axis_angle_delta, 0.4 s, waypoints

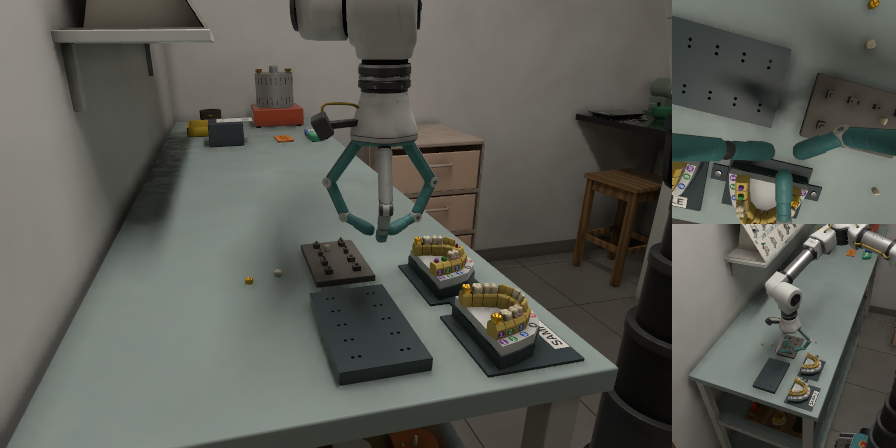R 460 -33 56, 0 -1 -100, -20 -98 1, 19, tips 0 -16 168, 14 8 168, -14 8 167. Base. Camera 606 518 311, -15 -92 -36, -99 16 -1

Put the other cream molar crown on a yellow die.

position: 4.5 -0.6 -0.4; rotation: 0.01 0.01 1.00 51.9; thumb: 0.0 0.0 0.0; index: -0.1 -0.1 0.0; middle: 0.0 0.0 0.0
base: 0.0 0.0 0.0
